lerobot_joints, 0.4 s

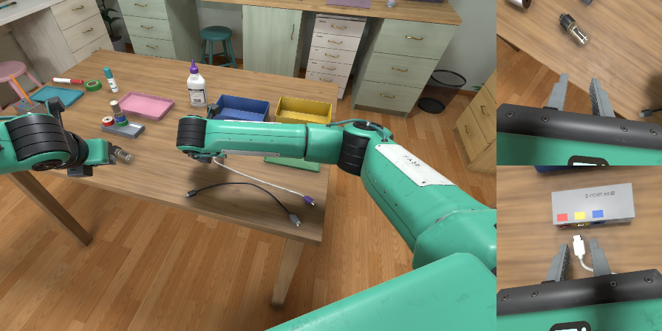R joints 67 22 -81 89 -146 93 94, 695 -110 17, 49 -28 -82, -49 -87 1, 29. L joints 104 43 -115 113 58 -56 -107, 643 169 126, 56 -11 -82, -19 -98 1, 32. Torso joints 566. Camera 131 -25 576, 64 -22 -74, -32 -95 0
{"right_j1.pos": 66.9, "right_j2.pos": 21.9, "right_j3.pos": -81.0, "right_j4.pos": 89.3, "right_j5.pos": -145.9, "right_j6.pos": 93.0, "right_j7.pos": 94.0, "right_grip.pos": 27, "left_j1.pos": 104.5, "left_j2.pos": 42.9, "left_j3.pos": -115.4, "left_j4.pos": 113.4, "left_j5.pos": 58.4, "left_j6.pos": -56.0, "left_j7.pos": -107.0, "left_grip.pos": 29, "t1.pos": 566.1}

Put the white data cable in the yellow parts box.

{"right_j1.pos": 66.9, "right_j2.pos": 21.8, "right_j3.pos": -81.0, "right_j4.pos": 89.1, "right_j5.pos": -145.9, "right_j6.pos": 93.0, "right_j7.pos": 93.9, "right_grip.pos": 0, "left_j1.pos": 104.4, "left_j2.pos": 42.9, "left_j3.pos": -115.4, "left_j4.pos": 113.4, "left_j5.pos": 58.4, "left_j6.pos": -56.0, "left_j7.pos": -107.0, "left_grip.pos": 29, "t1.pos": 566.1}
